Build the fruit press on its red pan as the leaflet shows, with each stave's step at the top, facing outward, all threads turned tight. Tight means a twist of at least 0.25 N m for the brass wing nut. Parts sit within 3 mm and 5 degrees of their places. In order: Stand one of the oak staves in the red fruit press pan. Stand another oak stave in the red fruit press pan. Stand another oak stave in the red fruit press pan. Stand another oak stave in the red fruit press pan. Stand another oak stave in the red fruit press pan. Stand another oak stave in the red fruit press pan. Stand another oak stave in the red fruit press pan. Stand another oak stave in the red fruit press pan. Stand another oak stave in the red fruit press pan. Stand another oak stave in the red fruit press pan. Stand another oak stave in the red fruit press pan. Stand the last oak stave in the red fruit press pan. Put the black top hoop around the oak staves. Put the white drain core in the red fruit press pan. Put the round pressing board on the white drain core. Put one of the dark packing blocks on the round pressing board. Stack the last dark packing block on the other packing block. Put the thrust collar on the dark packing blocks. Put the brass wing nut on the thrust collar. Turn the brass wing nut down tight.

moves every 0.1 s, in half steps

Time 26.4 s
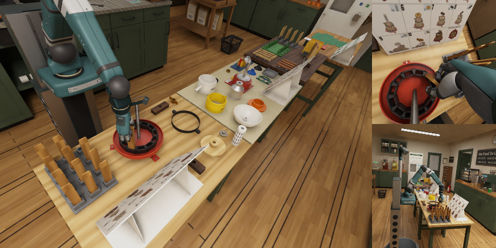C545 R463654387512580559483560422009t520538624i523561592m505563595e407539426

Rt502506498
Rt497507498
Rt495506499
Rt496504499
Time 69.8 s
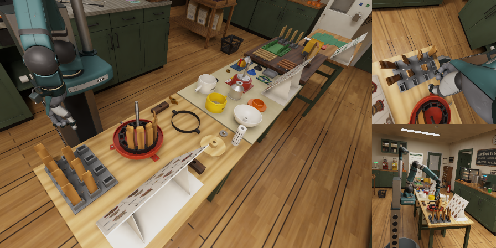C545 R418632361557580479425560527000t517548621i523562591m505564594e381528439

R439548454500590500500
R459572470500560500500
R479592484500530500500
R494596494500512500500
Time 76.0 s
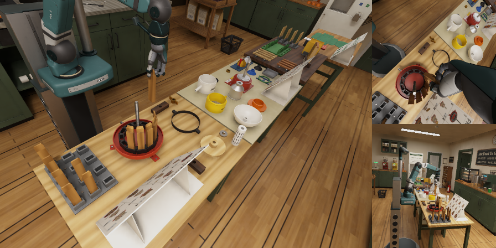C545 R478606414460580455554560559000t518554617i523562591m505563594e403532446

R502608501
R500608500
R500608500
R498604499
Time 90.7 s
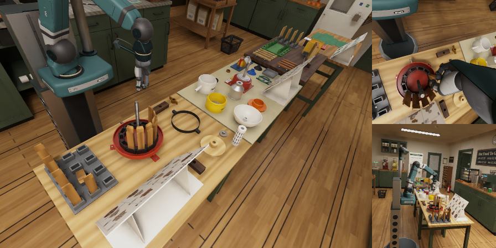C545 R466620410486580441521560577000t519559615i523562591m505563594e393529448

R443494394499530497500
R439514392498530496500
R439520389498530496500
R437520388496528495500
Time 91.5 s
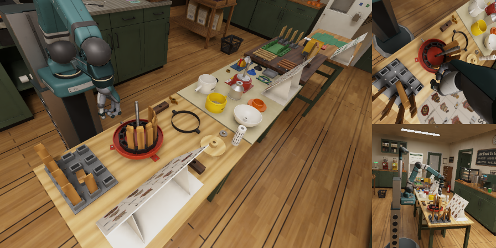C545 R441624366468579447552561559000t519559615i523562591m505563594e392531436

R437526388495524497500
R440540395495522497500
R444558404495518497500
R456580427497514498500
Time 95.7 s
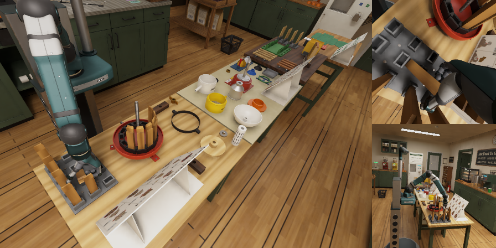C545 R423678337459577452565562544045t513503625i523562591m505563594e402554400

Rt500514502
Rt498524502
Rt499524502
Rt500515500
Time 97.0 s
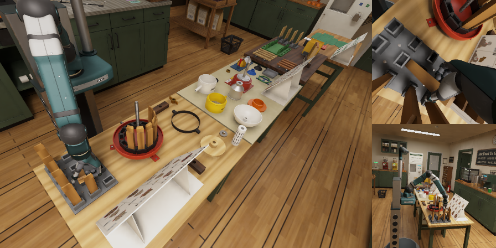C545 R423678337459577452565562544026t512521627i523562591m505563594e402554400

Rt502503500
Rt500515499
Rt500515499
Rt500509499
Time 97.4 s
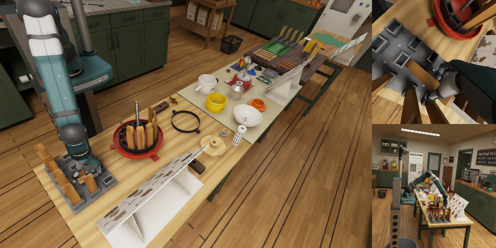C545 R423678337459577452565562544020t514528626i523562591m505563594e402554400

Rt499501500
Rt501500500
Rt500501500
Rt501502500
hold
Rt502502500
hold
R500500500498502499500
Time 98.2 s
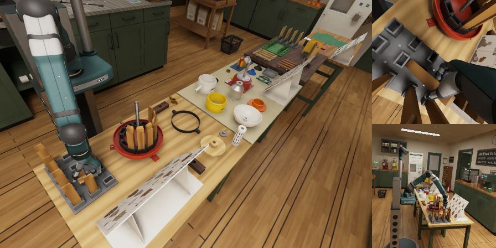C545 R423678337459577452565562544020t515527627i523562591m505563594e402554400

R497492505491504495500t505501500
R495486509484504491500
R492480514479506488500t505500500
R492480514477506487500t499500500
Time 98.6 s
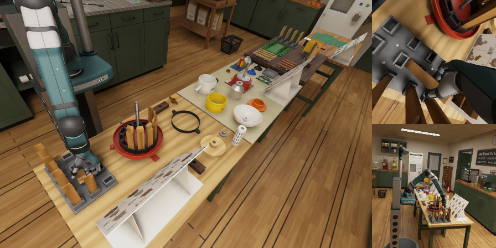C545 R422675339462574445570562535020t521528627i523562591m505563594e400550404

R491482516477506487500t496501500
R491486516478506485500t495501500
R490488517478506485500
R490488517477506484500
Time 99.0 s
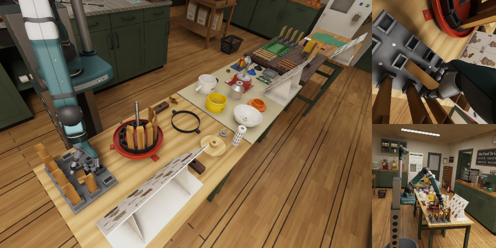C545 R421672342466568435577559522019t516529627i523562591m505563594e397544409

R489490519477506484500
R489492519478506485500
R489494519478506485500
R489494519477506484500
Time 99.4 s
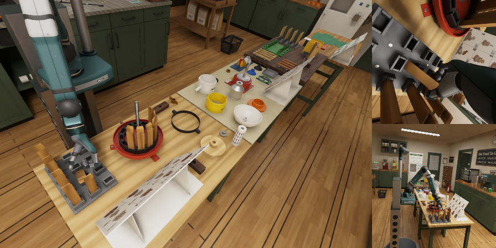C545 R419669345470560426584553509019t515529627i523562591m505563594e395541413

R489498519478506485500
R489500519480506486500
R486500520480504486500
R485500519480504486500
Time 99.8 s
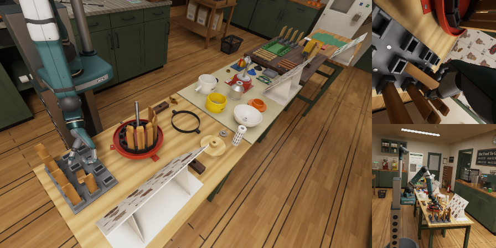C545 R416669349473552419590544498018t515529627i523562591m505563594e395541413

R486502517482504487500
R488504514485504489500
R492502509491502492500
hold
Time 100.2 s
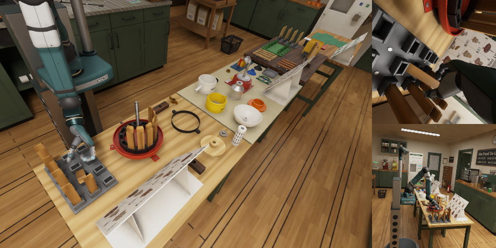C545 R415669351474546415592538492018t515529627i523562591m505563594e396543410

R499500502
hold
hold
hold
R500476500
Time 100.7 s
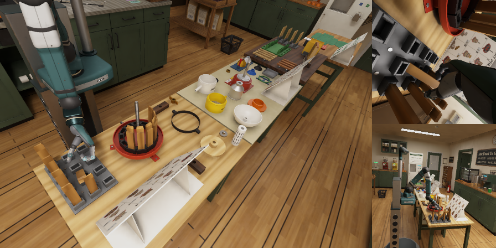C545 R415669351474546415592538493019t515529627i523562591m505563594e396544410

R498452499501502498500
R496432500507510492500
R490432501516520484500
R480452503530540467500
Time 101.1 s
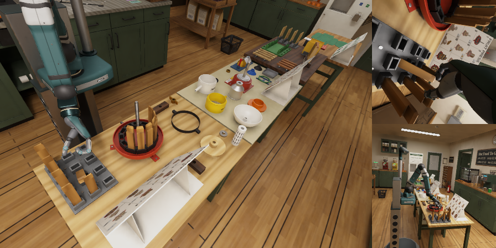C545 R413656352470555422594531486018t515529627i523562591m505563594e390535422

R473478503541560452500
R469492503548576444500
R468494505549582442500
R468490507546588443500
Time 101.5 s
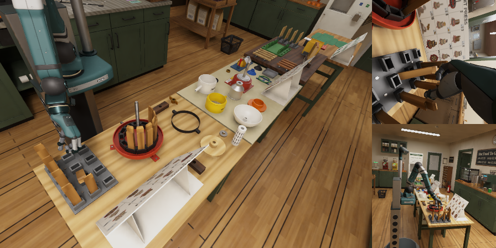C545 R408656354466584457586509449018t515529627i523562591m505563594e384531430

R470490508543590444500
R472490505541594447500
R472488505540596449500
R472486505537598452500
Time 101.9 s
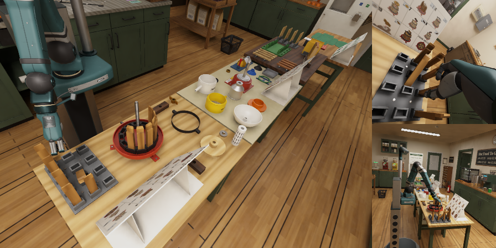C545 R403654358494600506531507405018t515529627i523562591m505563594e380530433

R472486505535600455500
R474486501534600457500
R475484500532602460500
R473484499531602465500
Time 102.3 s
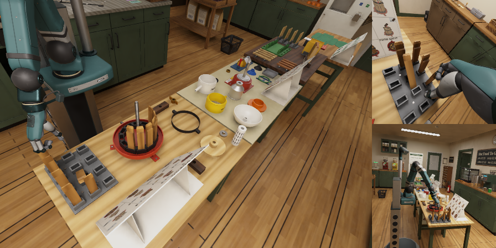C545 R400651359534592519467530410019t515529627i523562591m505563594e378529435

R471484498529604468500
R470486497528604470500
R471486495528604475500
R469484494526604478500
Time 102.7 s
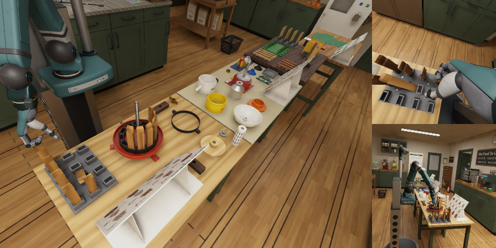C545 R395647358559580500426555461018t515529627i523562591m505563594e376529436

R469484494526604483500
R467486493526604487500
R467488493524602490500
R472496493522594494500
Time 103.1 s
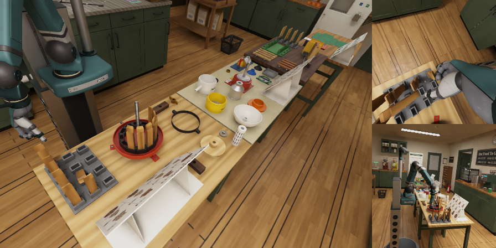C545 R389644355556577470427563528018t515529627i523562591m505563594e376529435

R475506495520580497500
R484526496512550500500
R492542498504522500500
R498532499502506501500
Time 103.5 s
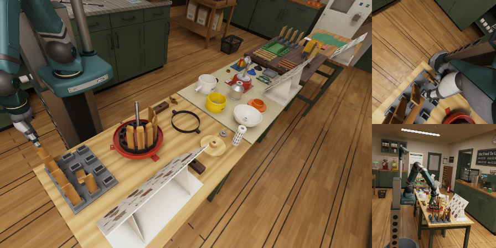C545 R386650354545580460440560553019t515529627i523562591m505563594e376531429

hold
R500500500500500500500
hold
hold
Rt502492499
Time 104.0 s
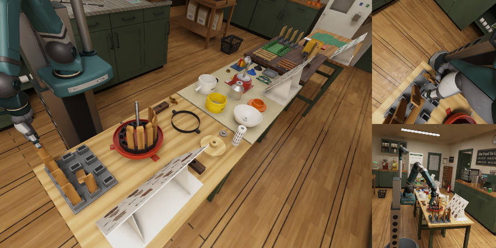C545 R386650354545580460441560553019t515529627i523562591m505563594e376531428

Rt501494499
Rt498498500
Rt499516498
hold
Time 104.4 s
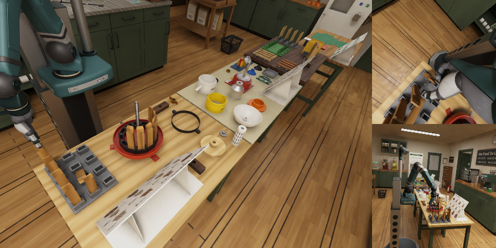C545 R386650354545580460441560553015t515532626i523562591m505563594e376531428

hold
hold
Rt500501500
hold
Rt500501500
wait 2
Rt500501499
Rt500501499
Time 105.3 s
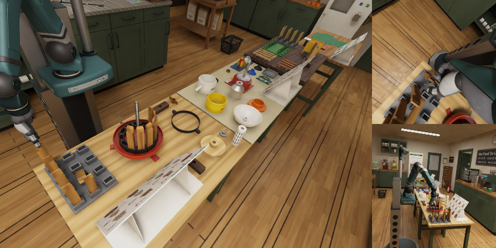C545 R386650354545580460441560553006t516542624i523562591m505563594e376531428

Rt500502499
Rt501503499
Rt501504499
Rt501503499
Rt500502499
hold
Rt500501499
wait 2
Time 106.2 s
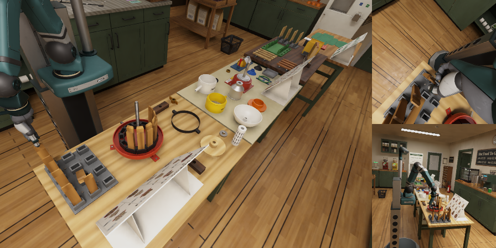C545 R386650354545580460441560553000t517547622i523562591m505563594e376531428

R502514501t500501500
R502528501500502500500
R500538500
R500540500
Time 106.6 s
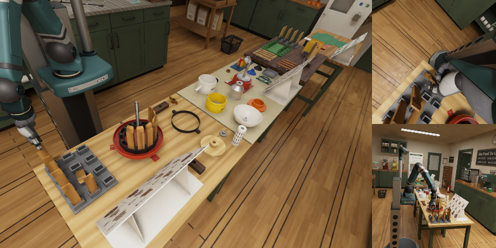C545 R386656354544580460441560554000t517548622i523562591m505563594e376532424

R500538500
R500532500
R500518500
R499508502
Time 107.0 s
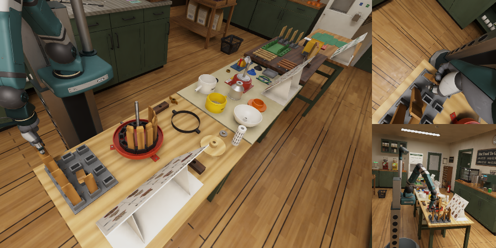C545 R386661354544580460441560554000t517548622i523562591m505563594e377535419

hold
hold
Rt502508496
hold
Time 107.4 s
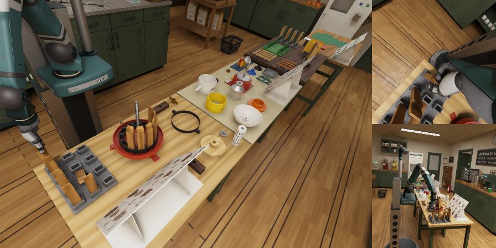C545 R386662354544580460441560554000t518551620i523562591m505563594e377535419

hold
Rt501504498
hold
Rt500502498
Rt500501499
Rt500500499
Rt500501499
hold
Rt502508496
Rt502509495
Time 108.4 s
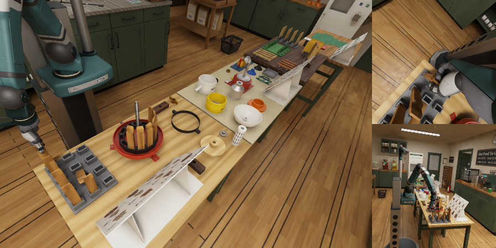C545 R386662354544580460441560554000t518553618i523562591m505563594e377535419

R500496500t502510495
R500478500
R500454500
R500428500
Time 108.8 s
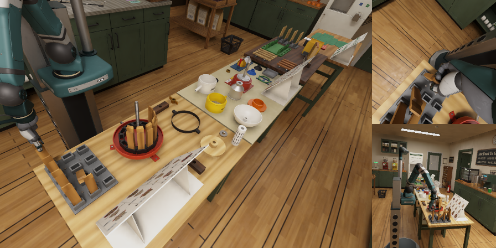C545 R386659354544580460441560554000t519555617i523563591m505564594e377533423

R500410500
R500400500
R500396500
R502396501500496500500
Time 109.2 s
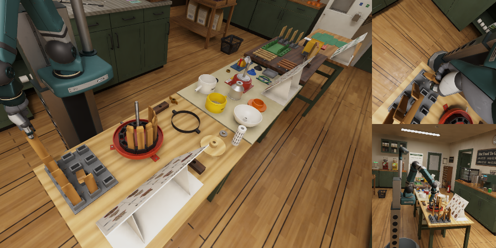C545 R386638354544580459441560554000t519555617i523563591m505564594e375529436

R507396504500490500500
R519400515500472500500
R531408527500452500500
R546432540502428501500
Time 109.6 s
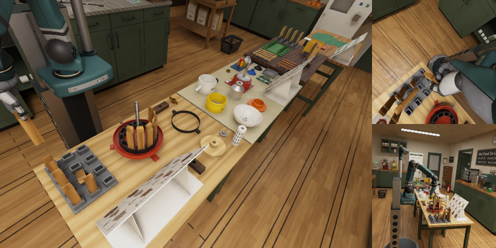C545 R389617358551580468432560542000t519555617i523563591m505564594e375527448

R558458549502408501500
R562478553500398500500
R561488555500396500500
R560492557500394500500
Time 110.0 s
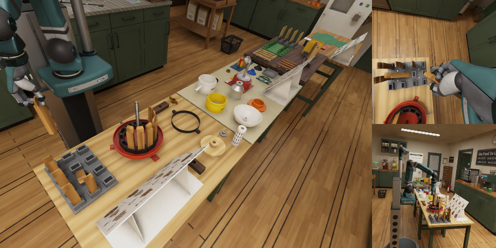C545 R402611370560580507421560490000t519555617i523563591m505564594e374526456

R559494554500392500500
R557494553500390500500
R557492550500390500500
R555492549500390500500
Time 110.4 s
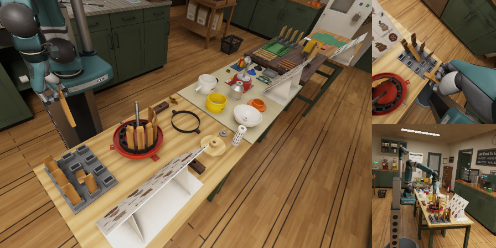C545 R413609383538580547450560437000t519555617i523563591m505564594e373526458

R556492548500388500500
R557494546500386500500
R558494544500386500500
R559492542500384500500
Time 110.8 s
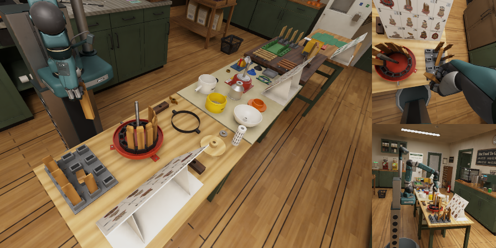C545 R423608393492580559511560421000t519555617i523563591m505564594e373526456

R560492541500384500500
R561494539500382500500
R563494538500382500500
R565494539500382500500
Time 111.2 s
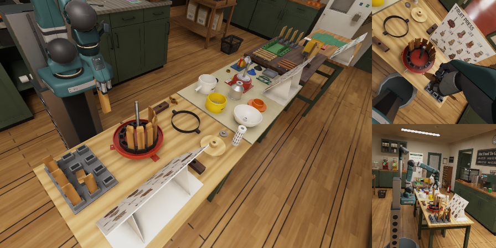C545 R433606400450580534566560455000t519555617i523563591m505564594e377526453

R567492540500384500500
R570494539500384500500
R571494540500384500500
R573494541500384500500
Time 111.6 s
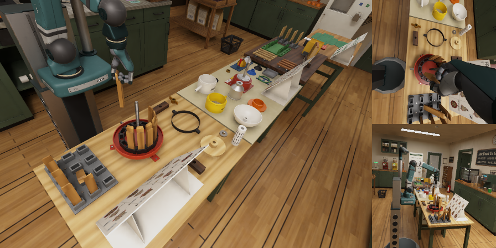C545 R447605407441580486578560519000t519555617i523563591m505564594e382527451

R573494541500386500500
R574504544500386500500
R574518544500392500500
R561548539500410500500
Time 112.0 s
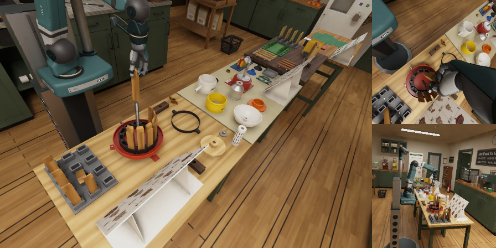C545 R463605414469580448540560569000t519555617i523563591m505564594e389528450

R545576530500432500500
R527598518500458500500
R512602507501480498500
R503604502
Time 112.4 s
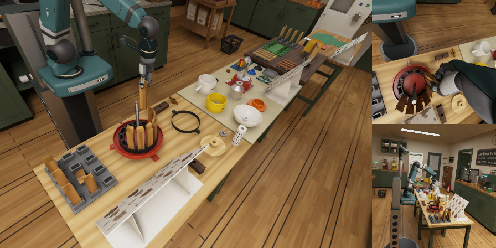C545 R470623418488580441515560579000t519555617i523563591m505564594e398530449

R500600500
R500584500
R500562500
R497532501
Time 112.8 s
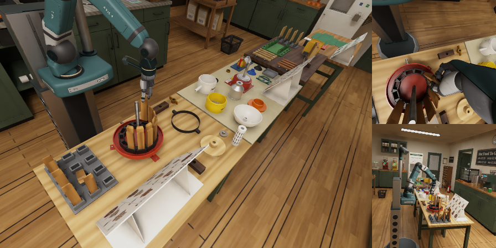C545 R471641418488580441515560579000t519555617i523563591m505564594e405533447

R497510501
hold
R500500500500500500500
hold
hold
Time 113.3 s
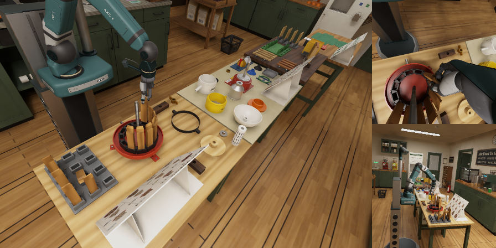C545 R470642418489580441515560579000t519555617i523563591m505564594e406533447

R502510497500498500500
R505520496500496500500
R504526498500496500500
R501524498
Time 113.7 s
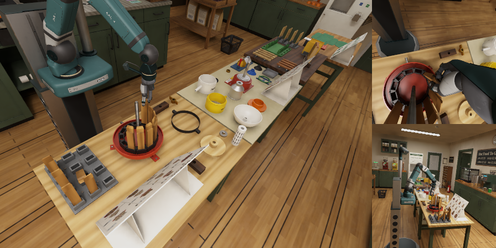C545 R471646418490580441513560579000t519555617i523563591m505564594e408534446

R498526499
R498528499500502500500
R497530501500506500500
R496528500500508500500
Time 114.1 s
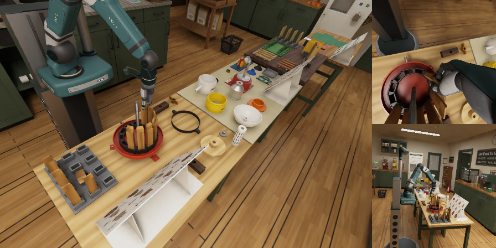C545 R471652417489580441514560579000t519555617i523563591m505564594e411536445

R496518500
hold
hold
R500502500t506480508m500501500
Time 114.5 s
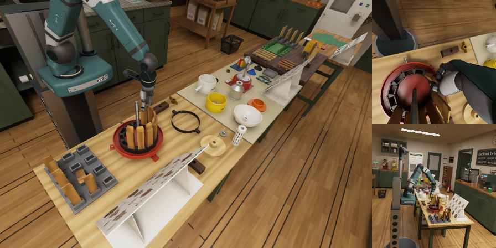C545 R470654417488580441516560578000t519555617i523563591m505564594e412536444

Rt504471509m500501500
Rt505470508m500501500
Rt502489503i500501500m500499500
Rt498510498m500499500
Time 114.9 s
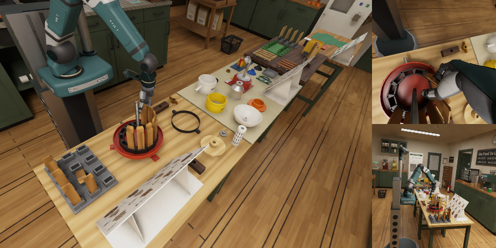C545 R470654417488580441516560578022t524527627i523562591m505564594e412536444

Rt495517496
Rt494513497
Rt495507498
Rt497504499
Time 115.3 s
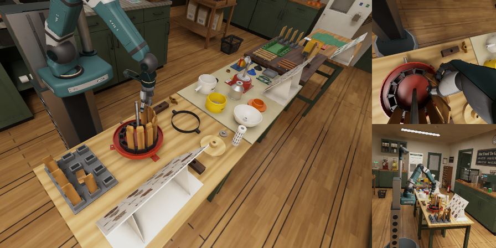C545 R470654417488580441516560578006t518543623i523563591m505564594e412536444

hold
Rt500502499
Rt500502499
R500496500t500502499
R500476500t500503499
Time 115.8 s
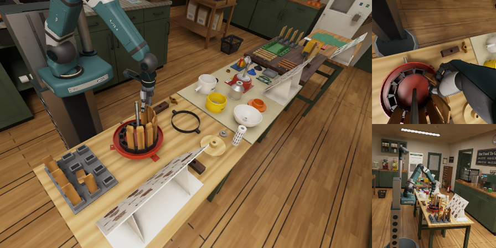C545 R470653417488580441516560578002t517547622i523563591m505564594e412536444

R500450500t500503499
R500420500
R498402499500502500500
R494394494500510500500
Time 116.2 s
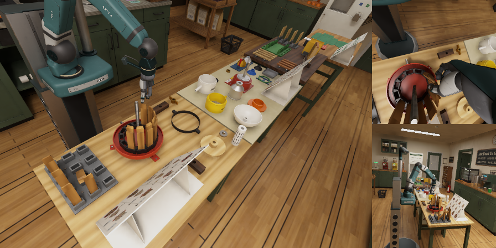C545 R470636417488580441517560578000t517549621i523563591m505564594e404532447

R486396488500524500500
R471412474500552500500
R454434460500582500500
R442466451502602501500
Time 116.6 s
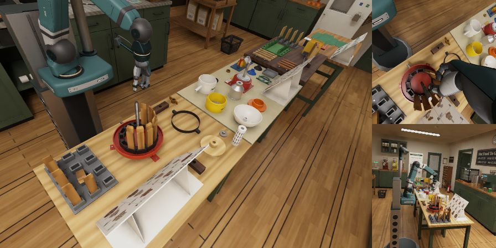C545 R462620412465580451548560564000t517550621i523563591m505564594e394529448

R438492447502612501500
R439508449502616501500
R440510452500618500500
R442510453500618500500
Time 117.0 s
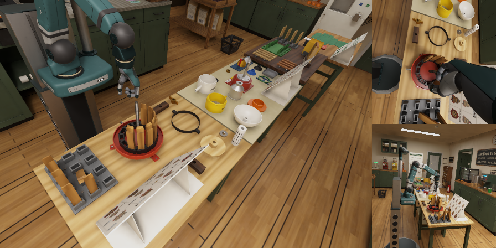C545 R449621403440580494580560508000t517550621i523563591m505564594e389528446

R442512451500618500500
R445512451500618500500
R449512453500616500500
R450510451500616500500
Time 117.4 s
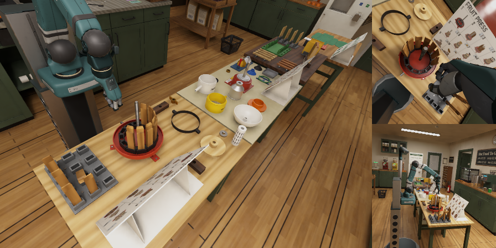C545 R438623395455580540559560447000t517550621i523563591m505564594e386528445

R450512451500616500500
R452512450500616500500
R453512448498614499500
R455512445498612499500
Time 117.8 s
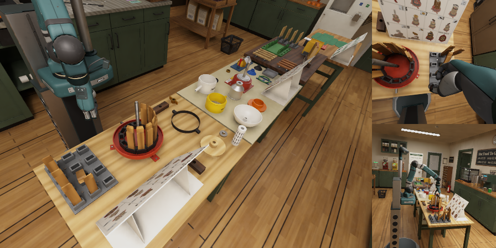C545 R430626385499580560501560420000t517550621i523563591m505564594e382528443

R455512442500612500500
R455512442500610500500
R453512441500610500500
R452512438500608500500
